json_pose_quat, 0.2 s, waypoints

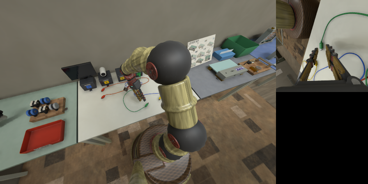R 395 60 77, -43 -34 -84, 66 51 -55, 30. Base. Camera 45 177 744, 53 -12 -84, -22 -98 0
{"arm": {"position": [0.395, 0.060, 0.077], "rotation": [0.123, -0.421, -0.861, 0.256], "gripper": 0.030}, "base": [0.000, 0.000, 0.000]}

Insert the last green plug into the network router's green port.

{"arm": {"position": [0.379, 0.051, 0.056], "rotation": [0.131, -0.435, -0.852, 0.259]}}
